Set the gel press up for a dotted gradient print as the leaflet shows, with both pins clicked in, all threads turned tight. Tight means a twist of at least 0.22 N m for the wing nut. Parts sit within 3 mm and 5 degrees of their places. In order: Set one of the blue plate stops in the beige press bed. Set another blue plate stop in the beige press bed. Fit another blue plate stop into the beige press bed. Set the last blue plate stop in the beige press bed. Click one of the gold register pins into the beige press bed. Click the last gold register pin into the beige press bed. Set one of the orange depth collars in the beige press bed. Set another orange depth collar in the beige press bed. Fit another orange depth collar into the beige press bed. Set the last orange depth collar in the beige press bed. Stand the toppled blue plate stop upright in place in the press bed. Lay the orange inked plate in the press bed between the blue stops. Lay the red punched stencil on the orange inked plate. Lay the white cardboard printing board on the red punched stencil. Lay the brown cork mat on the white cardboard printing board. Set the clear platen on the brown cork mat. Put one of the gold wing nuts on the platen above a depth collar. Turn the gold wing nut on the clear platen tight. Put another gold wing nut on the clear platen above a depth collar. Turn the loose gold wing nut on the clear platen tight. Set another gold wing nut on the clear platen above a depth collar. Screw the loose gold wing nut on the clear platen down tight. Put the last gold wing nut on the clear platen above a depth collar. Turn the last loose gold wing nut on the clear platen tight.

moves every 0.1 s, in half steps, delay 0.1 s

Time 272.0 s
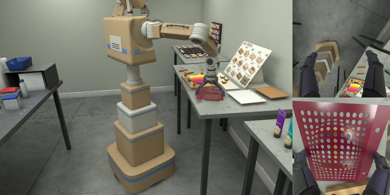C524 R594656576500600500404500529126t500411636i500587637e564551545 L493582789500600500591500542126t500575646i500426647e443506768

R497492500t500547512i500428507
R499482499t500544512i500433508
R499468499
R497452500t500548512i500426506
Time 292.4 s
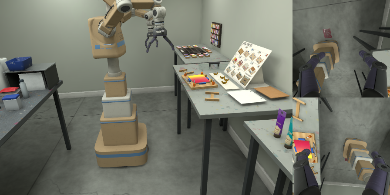C524 R516582604500600500401500488126t500413638i500587638e462506595 L506615818499600500600501494089t500556646i500450647e461525840

L459602497501494499500t500492500i500512486e495576520
L455598496499496499500t500492498i500511486e489574517
L447598495499496499500t500492495i500503493e488570516
L443594494t500492492i500503496e488558510
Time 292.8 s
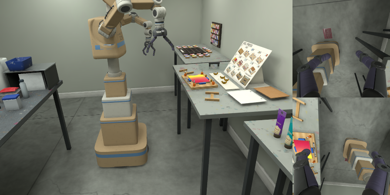C524 R516583604500600500401500488126t500413638i500587638e462507596 L498637817499600500600501498063t500546646i500466635e460541844

L440592494t500491489i500502499e485556508
L435590494500498500500t500487491i500504499e482556508
L430584493t500482496i500519492
L423582492t500501500i500501500
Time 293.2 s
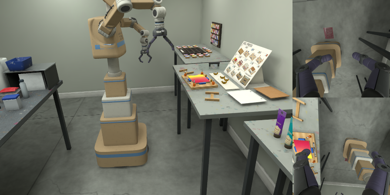C524 R516582604500600500401500488126t500413638i500587638e462506595 L486657816499600500600501499048t500534635i500469631e457553846

L419580493t500504496i500497500
L418578492t500506496e473550502
L419576493t500500496e475548501
L418576492e472552498
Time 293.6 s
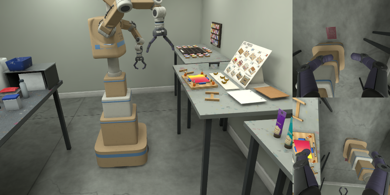C524 R516582604500600500401500488126t500413638i500587638e463506595 L471674814499600500600501500043t500532631i500472630e453562846

L418576492e476552494
L420576492e482554487
L425570493e484552485
L436558493e478546488
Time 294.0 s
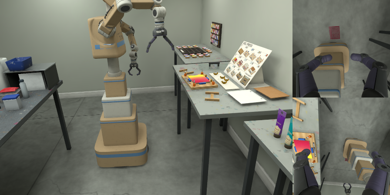C524 R516582604500600500401500488126t500413638i500587638e463506595 L455690813499600500600501500044t500531630i500470630e449573845

L455540496
L474520498
L491504498
L499498499
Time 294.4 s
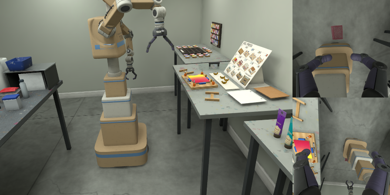C524 R516582604500600500401500488126t500413638i500587638e463506596 L445700812499600500600501500044t500531630i500470630e445581843

hold
hold
hold
L500498500
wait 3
R497500500 L500500500
R497504500 L499504499
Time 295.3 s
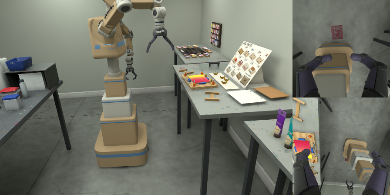C524 R516582604500600500401500488126t500413638i500587638e463506596 L445700812500600500600500500044t500531630i500470630e445581843

R497510500e506520497 L499510499e493514502
R499518499e506532497 L497518500e487522505
R497526497e507538498 L497524500e489530506
R497530500e506538500 L499530499e494534503
